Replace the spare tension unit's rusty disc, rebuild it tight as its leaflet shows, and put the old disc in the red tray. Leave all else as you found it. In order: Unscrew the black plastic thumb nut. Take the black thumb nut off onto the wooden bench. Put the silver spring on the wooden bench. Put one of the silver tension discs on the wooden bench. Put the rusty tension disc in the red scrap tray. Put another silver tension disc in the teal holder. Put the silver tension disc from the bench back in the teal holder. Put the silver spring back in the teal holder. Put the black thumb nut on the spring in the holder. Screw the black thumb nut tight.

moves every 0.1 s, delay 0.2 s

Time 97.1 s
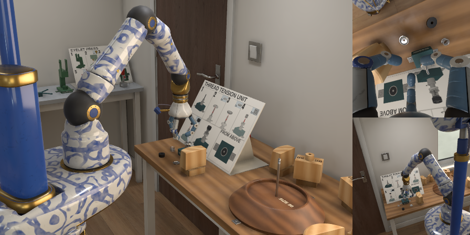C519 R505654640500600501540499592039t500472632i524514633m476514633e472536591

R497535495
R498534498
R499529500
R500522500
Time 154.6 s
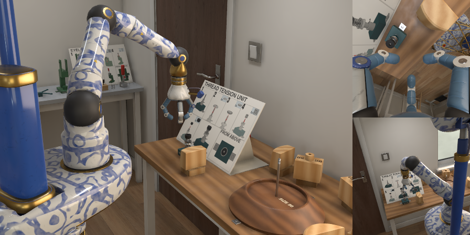C519 R504636639500600501418501443049t500468634i528516634m471517634e438536607

hold
hold
hold
hold
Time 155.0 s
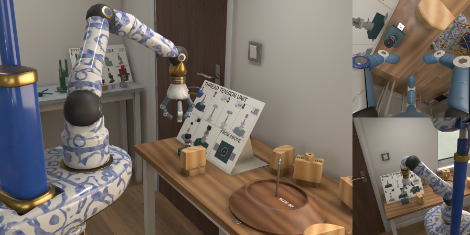C519 R504635639500600500418500443050t500468634i528517634m471517634e438536607

hold
hold
hold
hold
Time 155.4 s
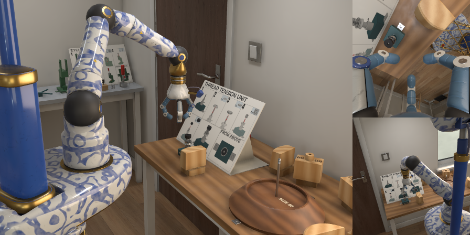C519 R504635639500600500418500443050t500468634i528517634m471517634e438536607

hold
hold
hold
hold
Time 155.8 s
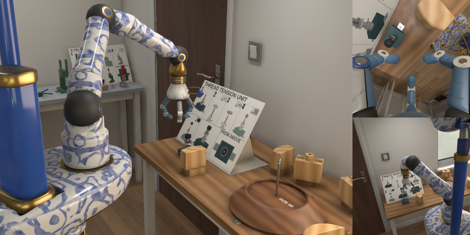C519 R504635639500600500418500443050t500468634i528517634m471517634e438536607

done
